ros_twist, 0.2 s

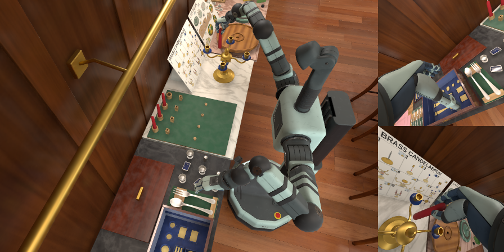R 420 -602 360, 0 0 -100, 75 -66 0, 11, tips 13 28 104, 20 52 105, 5 51 105, -9 36 47. L 424 369 355, 0 0 -100, -100 -1 0, 81, tips 13 10 103, 18 -89 104, 3 -89 105, -11 -90 102. Base. Camera 445 746 1344, 8 -55 -83, -99 -11 -2

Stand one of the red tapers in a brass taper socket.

right_twist: {linear: {x: -0.158, y: -0.240, z: 0.028}, angular: {x: 0.00, y: 0.00, z: 0.00}}
right_gripper: {position: 0.000}
right_thumb: {thumb_x: 0.000, thumb_y: 0.000, thumb_z: 0.000}
right_index: {index_x: 0.000, index_y: 0.000, index_z: 0.000}
right_middle: {middle_x: 0.000, middle_y: 0.000, middle_z: 0.000}
right_ring: {ring_x: 0.000, ring_y: 0.000, ring_z: 0.000}
left_twist: {linear: {x: 0.000, y: 0.000, z: 0.000}, angular: {x: 0.00, y: 0.00, z: 0.00}}
left_gripper: {position: 0.081}
left_thumb: {thumb_x: 0.000, thumb_y: 0.000, thumb_z: 0.000}
left_index: {index_x: 0.000, index_y: 0.000, index_z: 0.000}
left_middle: {middle_x: 0.000, middle_y: 0.000, middle_z: 0.000}
left_ring: {ring_x: 0.000, ring_y: 0.000, ring_z: 0.000}
cmd_vel: {linear: {x: 0.000, y: 0.000}, angular: {z: 0.00}}
